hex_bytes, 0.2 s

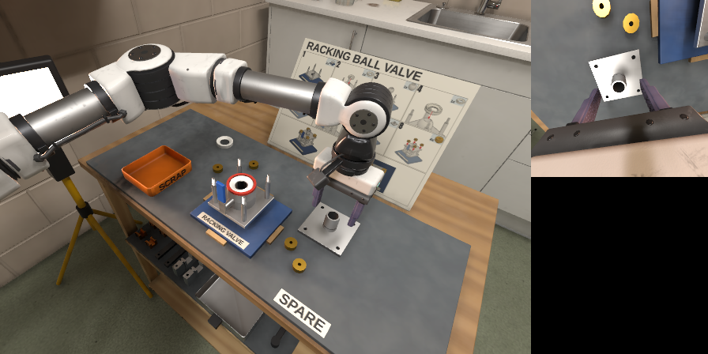R 158 428 365, 0 100 0, -80 0 60, 69. Camera 504, 3 69 73, 100 -5 0

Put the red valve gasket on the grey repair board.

8578A961E8008008005EC
